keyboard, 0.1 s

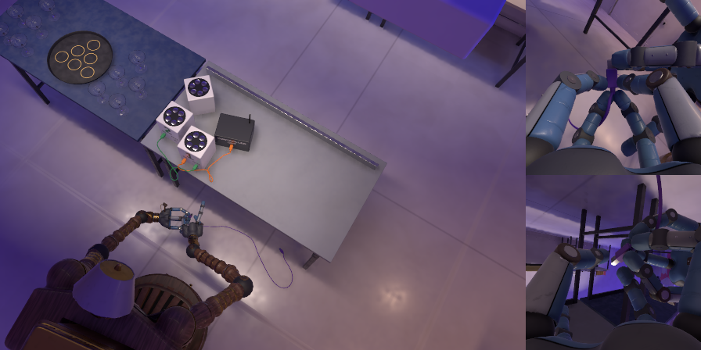R -311 2524 672, -13 51 85, -84 -52 18, 24, tips 0 -22 178, 138 0 164, 0 22 179, -138 0 164. L -338 2561 662, 99 10 -2, 10 -98 -19, 13, tips 0 20 177, 20 -4 177, -1 -13 174, -12 0 173. Base. Camera 2877, 5 93 35, 100 -5 0

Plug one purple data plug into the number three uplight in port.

R> d1 r3 s6 L> x13
